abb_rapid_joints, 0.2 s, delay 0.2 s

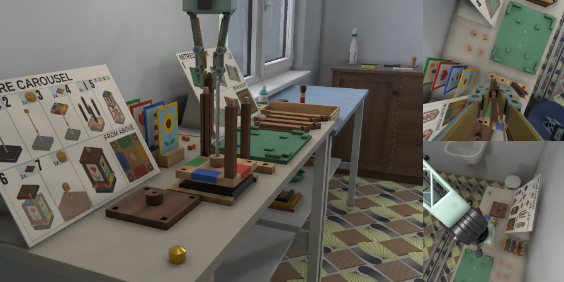R joints 25 43 88 0 48 54, 813 -358 228, 1 0 -100, -98 -20 -1, 19. Torso joints 144. Camera 329 661 384, 41 -87 -27, -91 -43 0
MoveAbsJ [24.6,42.5,88.4,0.0,48.5,54.0], vmax, fine, tool0;
g_MoveTo 19.2;
Set_torso [144.1];

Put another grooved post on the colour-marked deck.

MoveAbsJ [23.6,34.9,97.1,0.1,47.8,18.6], vmax, fine, tool0;
g_MoveTo 8.5;
